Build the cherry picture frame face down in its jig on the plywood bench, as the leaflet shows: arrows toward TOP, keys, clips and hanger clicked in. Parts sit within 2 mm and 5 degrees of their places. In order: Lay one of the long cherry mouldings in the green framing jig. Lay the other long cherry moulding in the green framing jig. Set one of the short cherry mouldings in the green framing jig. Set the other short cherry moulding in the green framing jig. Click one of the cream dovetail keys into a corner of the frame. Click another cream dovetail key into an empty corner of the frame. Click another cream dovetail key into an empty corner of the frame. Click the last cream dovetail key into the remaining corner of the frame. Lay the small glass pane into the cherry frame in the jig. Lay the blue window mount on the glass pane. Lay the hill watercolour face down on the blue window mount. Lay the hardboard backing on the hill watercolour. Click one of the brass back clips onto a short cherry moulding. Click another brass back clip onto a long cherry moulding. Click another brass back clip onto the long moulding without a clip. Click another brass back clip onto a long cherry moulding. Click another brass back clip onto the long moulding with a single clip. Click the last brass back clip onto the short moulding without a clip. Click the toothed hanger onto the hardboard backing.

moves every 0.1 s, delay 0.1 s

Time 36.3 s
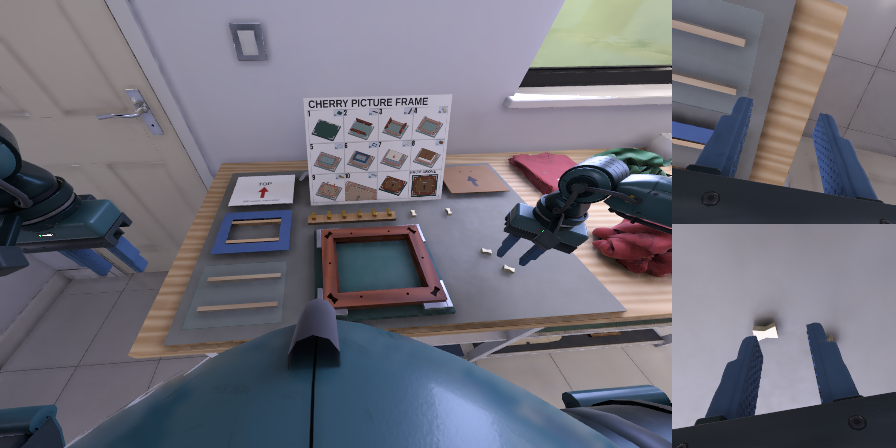C548 R604605321499600501414499551034e635536254 L413578295499600500401499488046e368532237 E496548

R507522500
R501512500
hold
hold
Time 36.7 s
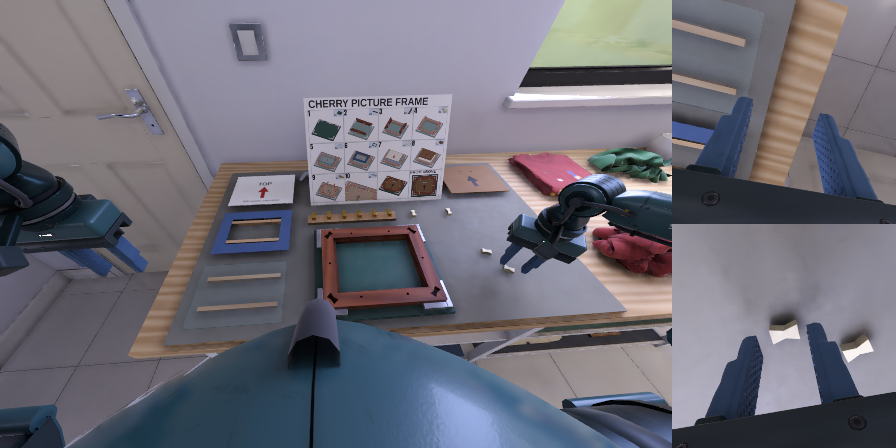C548 R607612321499600501415499553034e635537253 L413578295499600500401499488046e368532237 E496548

hold
R500503501500500500496
R500507501
R500509500500499499500
R500508500
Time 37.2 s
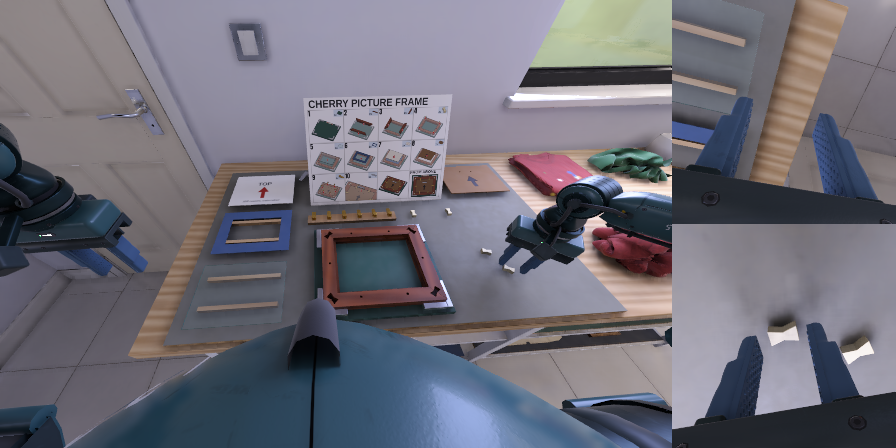C548 R607613321499600501415499553034e635537253 L413578295499600500401499488046e368532237 E496548

R500506500500500500500
hold
hold
R500500500500500500470
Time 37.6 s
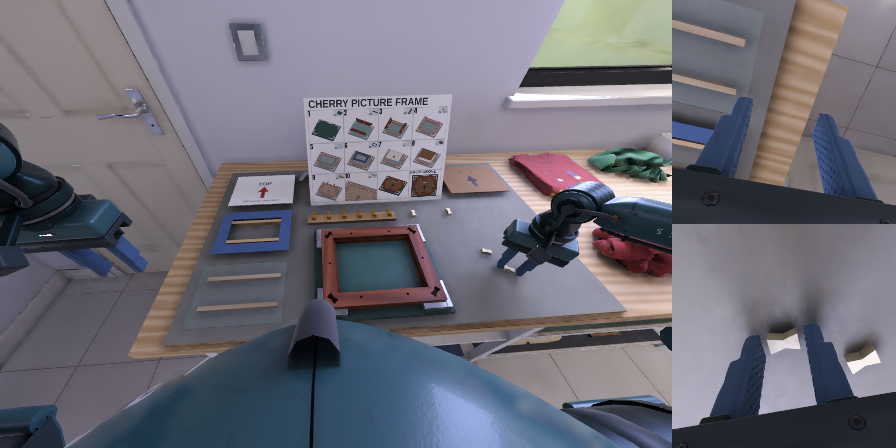C548 R607616321500600501415499552030e635537254 L413578295499600500401499489046e368532237 E496548

hold
hold
hold
R500497500
